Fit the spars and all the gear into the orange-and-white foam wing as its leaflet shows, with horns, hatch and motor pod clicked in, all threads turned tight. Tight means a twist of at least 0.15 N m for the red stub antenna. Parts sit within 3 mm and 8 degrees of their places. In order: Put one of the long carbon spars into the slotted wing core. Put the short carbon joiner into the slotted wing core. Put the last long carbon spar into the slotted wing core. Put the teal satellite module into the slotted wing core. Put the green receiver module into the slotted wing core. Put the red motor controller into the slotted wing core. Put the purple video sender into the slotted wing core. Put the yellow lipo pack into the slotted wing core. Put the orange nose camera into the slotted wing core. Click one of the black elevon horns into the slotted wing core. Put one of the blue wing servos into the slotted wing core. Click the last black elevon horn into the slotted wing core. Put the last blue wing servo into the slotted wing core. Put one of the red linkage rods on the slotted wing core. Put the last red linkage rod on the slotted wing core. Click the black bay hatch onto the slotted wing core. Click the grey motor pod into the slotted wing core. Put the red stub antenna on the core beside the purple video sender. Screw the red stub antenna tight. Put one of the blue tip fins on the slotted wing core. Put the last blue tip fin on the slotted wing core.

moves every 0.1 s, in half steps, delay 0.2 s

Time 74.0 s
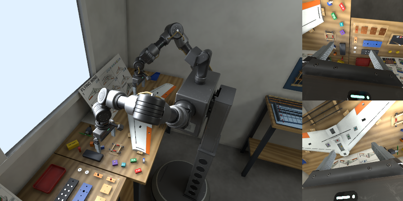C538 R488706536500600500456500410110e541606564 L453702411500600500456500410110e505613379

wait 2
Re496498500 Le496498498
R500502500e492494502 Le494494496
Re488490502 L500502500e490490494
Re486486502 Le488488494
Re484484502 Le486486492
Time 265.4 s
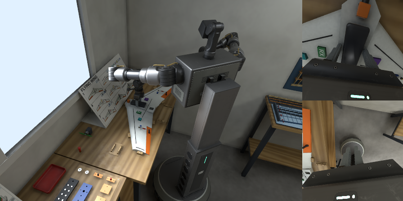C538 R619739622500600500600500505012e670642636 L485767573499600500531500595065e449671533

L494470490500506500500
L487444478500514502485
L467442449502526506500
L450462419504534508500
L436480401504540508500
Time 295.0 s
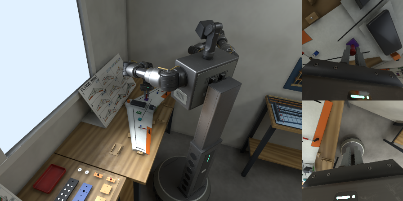C538 R598739624500600500597500522012e646642647 L501762593500600500405500469016e471668547

L500504500502616502500
L500504500500616502500e510470516
L500504500500616500500
L500504500500616500500
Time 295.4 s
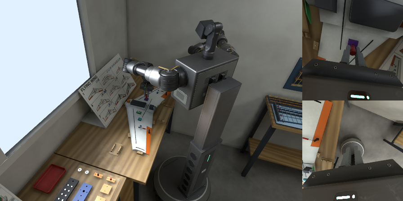C538 R598739624500600500597500522012e646642647 L501762592500600500409500541016e471663549

L500504500500616502500
L500504500500618502500e518468520
L500504500500618500500
L500504500500616500500e510484510
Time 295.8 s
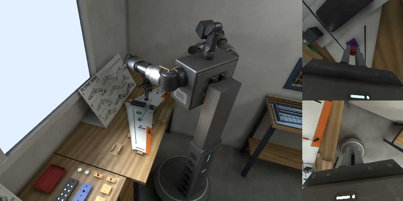C538 R598739624500600500597500522012e646642647 L501762592500600500456500590016e473657552

L500504500502614500500e504492504
L500504500502616500500e500500500
L500504500502616500500e498510500
L500504500500618502500e498506496
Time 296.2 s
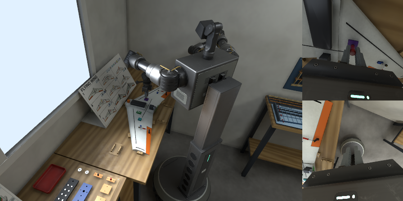C538 R598739624500600500597500522012e646642647 L501762592500600500542500591016e475653554

L500504500500618500500e500504500
L500504500500616500500e500504500
L500502500500616500500e500500500
L500502500500616500500e500502500
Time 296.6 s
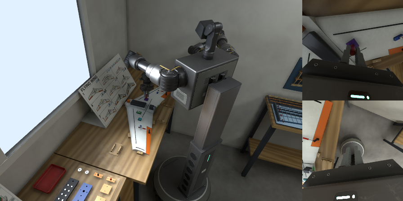C538 R598739624500600500597500522012e646642647 L501762592500600500590500543016e475653554

L500502500500618500500e500502500
L500502500500618500500e500502500
L500502500500616500500e500502500
L500502500500616500500
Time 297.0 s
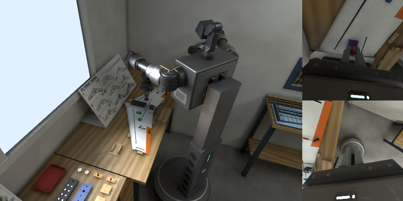C538 R598739624500600500597500522012e646642647 L501762592499600500594500466016e475653554

L500502500500616500500e498502498
L500502500500616500500e494508494
L500502500500608500500
L500502500500570500500e502500502
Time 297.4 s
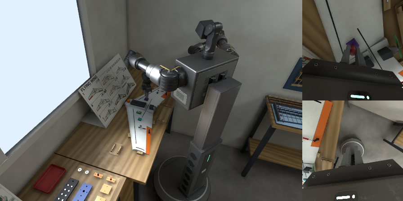C538 R598739624500600500597500522012e646642647 L501762592499600500532500405016e475652554

L500502500500530500500
hold
hold
L500502500500500500511
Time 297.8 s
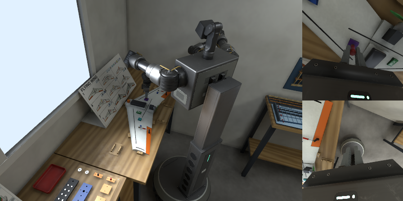C538 R598739624500600500597500522012e646642647 L501762592500600500491500400016e475653554

hold
hold
hold
L500500500500492500500
L500500500500456500500
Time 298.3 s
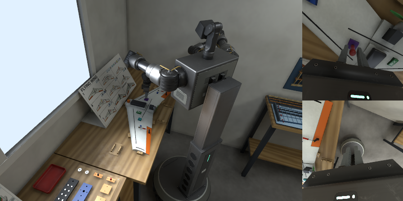C538 R598739624500600500597500522012e646642647 L501763592500600500491500400027e475653554

L500500500500416500500
L500500500500392498500
L500500498500388498500
L500500500500386500500
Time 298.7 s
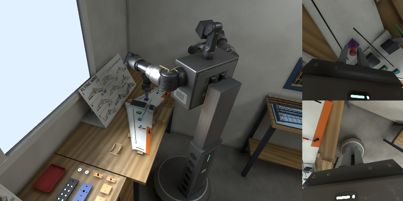C538 R598739624500600500597500522012e646642647 L501763593500600500528500404027e474655553

L500500498500386500500
L502500500500386500500
L500500500500388500500
L500500500500388500500
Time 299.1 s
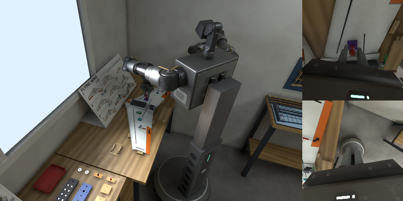C538 R598739624500600500597500522012e646642647 L501763592500600500587500451027e472661550

L498500500500388500500
L500500498500386500500e498522492
L500500498500388500500
L500500500500388500500e502506500
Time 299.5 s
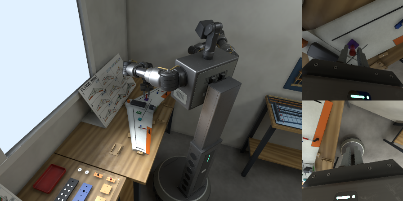C538 R598739624500600500597500522012e646642647 L501763593500600500596500527027e471667547

L500500500500388500500
L502500500500386500500e502496504
L500502498500386500500
L500500500500388500500e500494502
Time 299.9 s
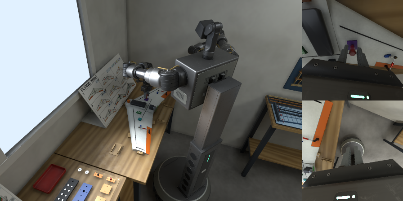C538 R598739624500600500597500522012e646642647 L501763593500600500550500587027e471670546

L500500500500388498500
L500498500500388500500e502492504
L500500498500386500500
L500498500500388500500e500494502
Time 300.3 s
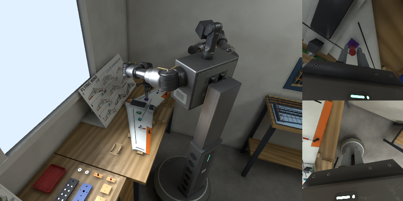C538 R598739624500600500597500522012e646642647 L501763593500600500475500597027e471670546

L500502500500388498500
L498500502500388500500e500494502
L500500498500386500500e500500500
L500498500500386500500e500492502
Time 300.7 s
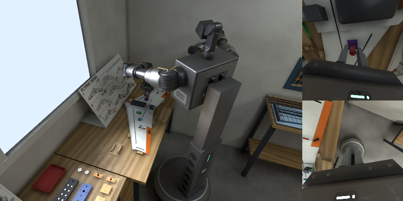C538 R598739624500600500597500522012e646642647 L501763593500600500420500560027e471670546

L502500498500394498500
L500500500500432500500e500502498
L500500500500470500500
hold
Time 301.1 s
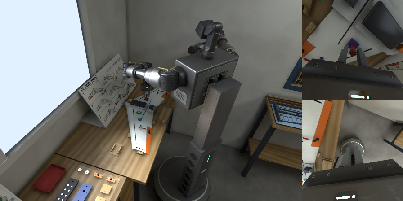C538 R598739624500600500597500522012e646642647 L502763592500600500402500480027e471670547

L500500500500500500473
hold
hold
hold
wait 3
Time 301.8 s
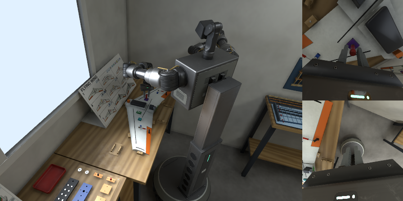C538 R598739624500600500597500522012e646642647 L501763593500600500403500474027e471670547

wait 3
L500502500
hold
hold
L500502500500546500500
L500502500500590500500
L500502500500614500500
